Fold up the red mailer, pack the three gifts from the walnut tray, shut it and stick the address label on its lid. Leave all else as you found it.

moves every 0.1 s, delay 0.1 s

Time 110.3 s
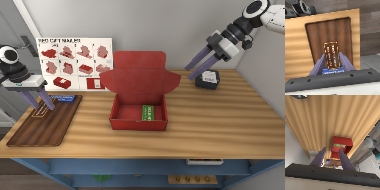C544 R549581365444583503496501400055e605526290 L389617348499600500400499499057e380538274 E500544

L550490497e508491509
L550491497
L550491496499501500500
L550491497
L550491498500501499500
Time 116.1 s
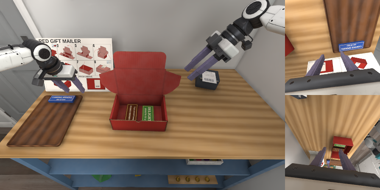C544 R549581365444583503496501400055e605526290 L412614375501595532400500501069e388539283 E500544

L456510521506499501500
L462511518505500501500
L471511514503500500500
L484507508
L495502502
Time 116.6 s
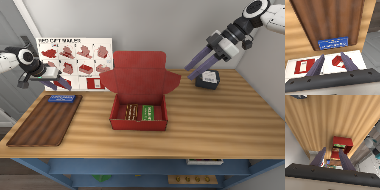C544 R549581365444583503496501400055e605526290 L390619385501592540400500501069e389544284 E500544

hold
hold
L501510503
L501519505500501500500
L501521504
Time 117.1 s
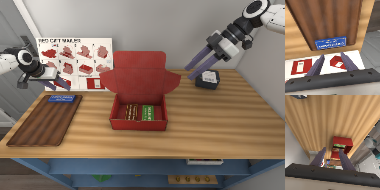C544 R549581365444583503496501400055e605526290 L388621386500591540400500500069e390546285 E500544

L499516501
L500509496
L500502492
L499500485
L499500480
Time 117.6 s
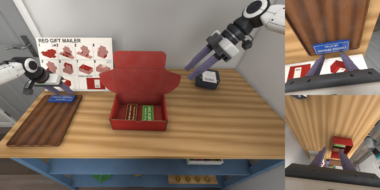C544 R549581365444583503496501400055e605526290 L389628385501592540400500501069e391549285 E500544

L499501475e478492478
L499500473500500500500e479489478
L500500473e481493477
L500498476e484495479
L500487487495499500500
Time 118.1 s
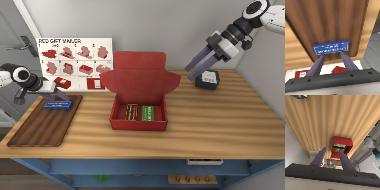C544 R549581365444583503496501400055e605526290 L388628372500591541400500501069e379546273 E500544

L500476498492496499500
L501479501492486497500
L500489497493477495500
L499496494495473495500
L499498493495472495500
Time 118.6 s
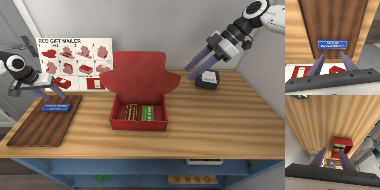C544 R549581365444583503496501400055e605526290 L388620368497595530402503481069e380542274 E500544

L499499493495472495500
Re500501500 L500500493495471495500e508495509
L500500493495471495500
L500498494495472495500
L500498493494472495500
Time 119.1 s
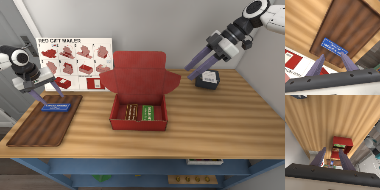C544 R549581365444583503496501400055e605526290 L388619364493598518427508432069e383540278 E500544

L500499493494472496500
L501500494495472496500
L501500494495472495500
L501502494495472495500
Re500500500 L501504495496474495500e508501507
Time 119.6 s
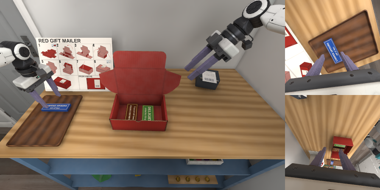C544 R549581365444583503496501400055e605526290 L388618360496600505474504403069e388541283 E500544

L500503497497484497500
hold
hold
hold
L499512502
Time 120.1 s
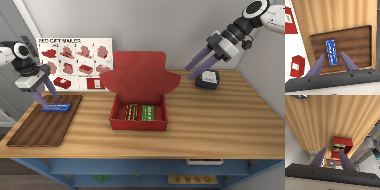C544 R549581365444583503496501400055e605526290 L388620359500600500499500400069e390541285 E500544

L498523504500499500500
L499525504
L500521502
L500513500
hold
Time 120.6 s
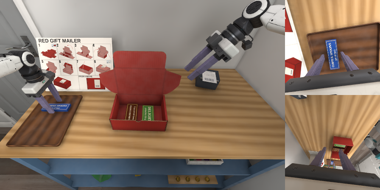C544 R549581365444583503496501400055e605526290 L388629360500600499500499400069e394546287 E500544

hold
hold
hold
L499500500500500500470
L500501500
hold
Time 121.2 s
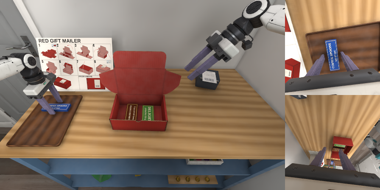C544 R549581365444583503496501400055e605526290 L388631360500600500500500400069e394547287 E500544

hold
hold
hold
hold
hold
L501486500
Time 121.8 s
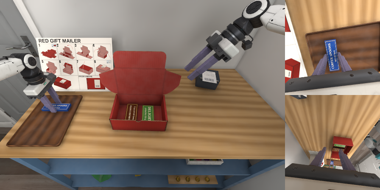C544 R549581365444583503496501400055e605526290 L388631360500600500500500400043e394547287 E500544

L506473499
L523472496
L540478492e491484494
L548482489500501500500e494485495
L549484486e497487498
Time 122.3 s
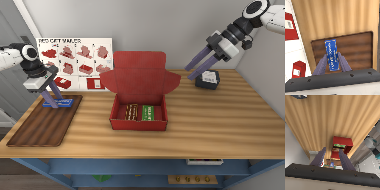C544 R549581365444583503496501400055e605526290 L398620359500600500500500400043e390541285 E500544

L549485485
L549485485
L550486485
L550487486
L550488486e513491510
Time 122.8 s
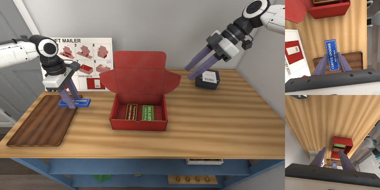C544 R549581365444583503496501400055e605526290 L425611351500600501499501400043e390535285 E500544

L551489487499501500500e517490512
L551490488e520494514
L552492490e524494515
L552493492
L553495494500501499500
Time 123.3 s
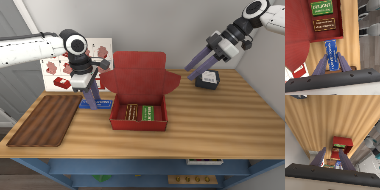C544 R549581365444583503496501400055e605526290 L453606344499600500498500400043e400531292 E500544

L553497497
L553500500
L553502503e543499514
L551505505
L543507506
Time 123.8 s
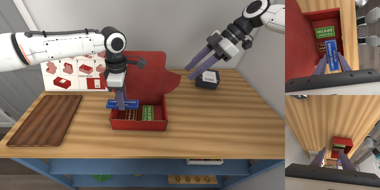C544 R549581365444583503496501400055e605526290 L483605343500600499498499400043e422530301 E500544

L533509506501501500500
L518506504
hold
hold
L499500500
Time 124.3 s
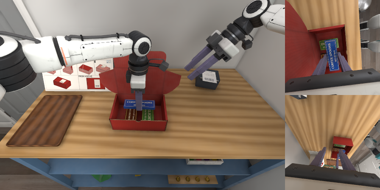C544 R549581365444583503496501400055e605526290 L498608345500600500497500400043e436533304 E500544

L500502500
L500512500
L499523500
L499530501
L500532500e503515501
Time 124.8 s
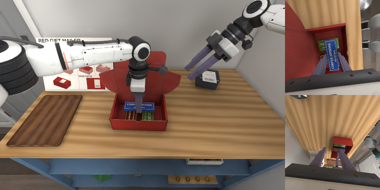C544 R549581365444583503496501400055e605526290 L497613345500600500497500400043e436536304 E500544

L500527500e502511500
L500519500e502508500
R500500500 L500510500
hold
hold
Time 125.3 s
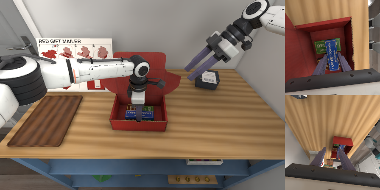C544 R549581365444583503496501400055e605527290 L497627345500600500497500400043e437543304 E500544

hold
L500501500500500499513
hold
L500501500500500500500
hold
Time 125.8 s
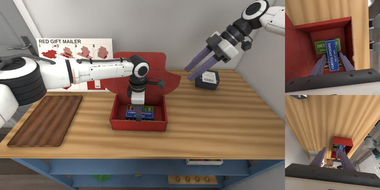C544 R549582365444583503496501400055e605527290 L497627345500600500497500400056e437543304 E500544

L500497500
L500484499
L499469498
L497458497500505500500
L494455496500512500500
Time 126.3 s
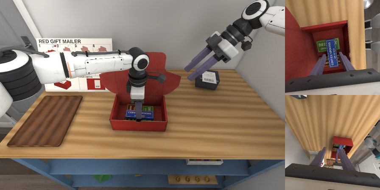C544 R549582365444583503496501400055e605527290 L497618345500600500496500400056e435540304 E500544

L487463496500525500500e486479497
L480473497499538500500e482486496
L476478499499544500500e479491495
L475479500500545500500e477493494
L473479502501545500500e476493493
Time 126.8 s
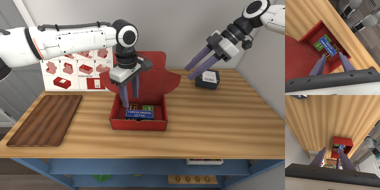C544 R549581365444583503496501400055e605526290 L488599343501600500438500421056e426529302 E500544

L471478503501544499500e477493493
L469478505501544498500e475495491
L468477507501545498500e476496490
L468477509501545498500e480496491
L469478510502545498500e483497492
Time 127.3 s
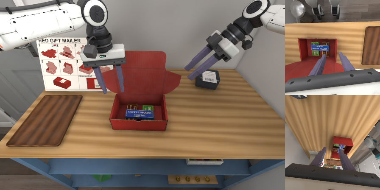C544 R549581365444583503496501400055e605526290 L471586346505600501400505495056e412526297 E500544

L470480513503545498500e487497493
L472481516503545497500
L474482520504545497500
L477484523505544497500
L484489525505544497500
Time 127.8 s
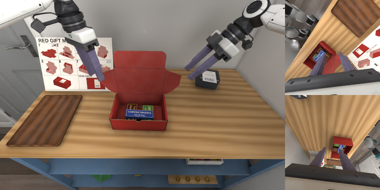C544 R549580365444583503496501400055e605526290 L455575355512599500431508572056e406525294 E500544

L492494526506544497500e519496509
L502500526507543497500
L508503524507538498500
L507504515504523499500
hold
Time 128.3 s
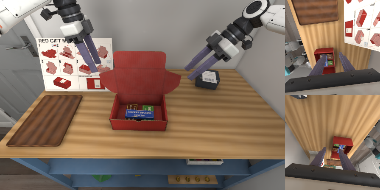C544 R549581365444583503496501400055e605526290 L454574368518598499500501600056e417525299 E500544

L500500501
hold
R499502500 L500502501
R494510501500500499500 L502512500
R488518501 L504522500
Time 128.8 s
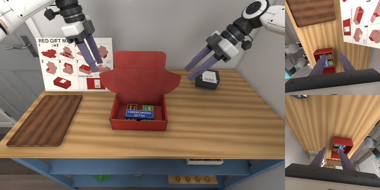C544 R549582365444583503496501400055e605526290 L454575369517598500503500600056e419526300 E500544

R485523501499499498500 L505528500
R485524501 L505529500
R485523501500500498500e492505506 L505528500
R487520501e493503505 L505525500
R492511501500500499500 L503515499
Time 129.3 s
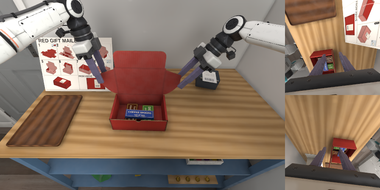C544 R541594366447585502497500400055e601530293 L457590368517599499503500600056e417533300 E500544

R497504500
L500500500
hold
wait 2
R501499500
hold
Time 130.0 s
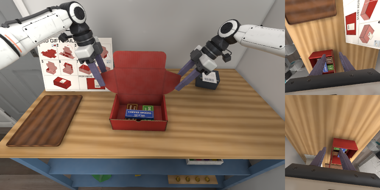C544 R539596366448585502497500400055e600531294 L457593368517598499503500600056e417535300 E500544

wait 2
R500500500500500500460 L500500500500500500460
R500500500500500500460 L500500500500500500460
R500500500500500500460 L500500500500500500460
hold
R500500500500500500465 L500500500500500500460
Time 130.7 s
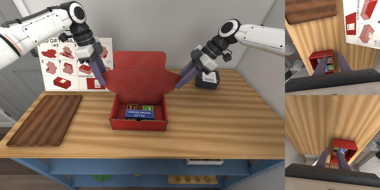C544 R540596366448585502497500400024e600531294 L457593368517598500503500600031e417535300 E500544

L500500500500500500480
hold
hold
hold
hold
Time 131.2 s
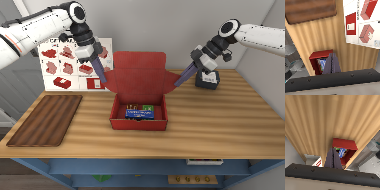C544 R540596366448585502497500400002e600531294 L457593368517598500503500600003e417535300 E500544

hold
hold
R499500494500513500500 L501500494500487500500
R497500488500527500500 L502500487500473500500e474498490
R495500484501531500500 L504500484500469500500e474495488
R494500485500531500500 L505500485499469500500e481496490
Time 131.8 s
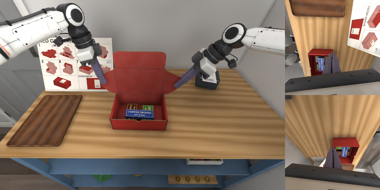C544 R539596363450585516470501404002e608528289 L458593365517598505477499597002e411535298 E500544

R492500486499530500500e506470485 L506500487499469500500
R490500487499529500500e494465492 L507500488499470500500
R489500489499527500500e484463497 L508500489499472500500
R490500490499525500500e477466501 L509500490499473500500
R489500491499525500500e478477505 L509500491500475500500
